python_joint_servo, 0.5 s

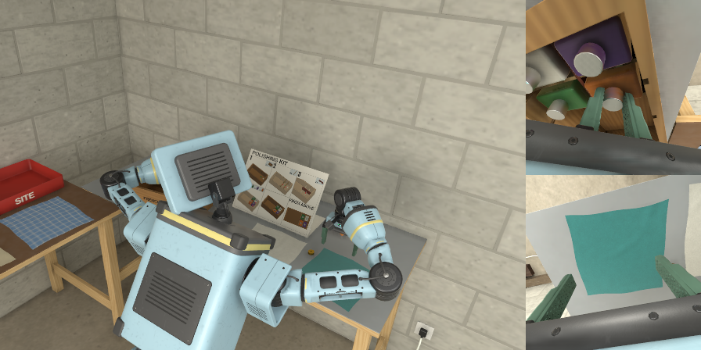R joints 145 66 -81 116 112 -112 55, 411 -329 193, 0 0 -100, 1 100 0, 110. L joints 146 79 -101 117 79 -104 101, 447 476 99, 13 32 -94, -92 40 1, 26. Torso joints 328. Base. Camera -798 -701 1137, 76 45 -48, 53 -84 6
right.servo_j([2.527, 1.150, -1.418, 2.025, 1.954, -1.948, 0.967])
right.gripper.move(0.110)
left.servo_j([2.543, 1.380, -1.759, 2.041, 1.387, -1.811, 1.758])
left.gripper.move(0.026)
torso.move(0.328)
base.move(0.000, 0.000, 0.000)

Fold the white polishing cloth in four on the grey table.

left.servo_j([2.552, 1.376, -1.747, 2.036, 1.397, -1.827, 1.753])
left.gripper.move(0.041)
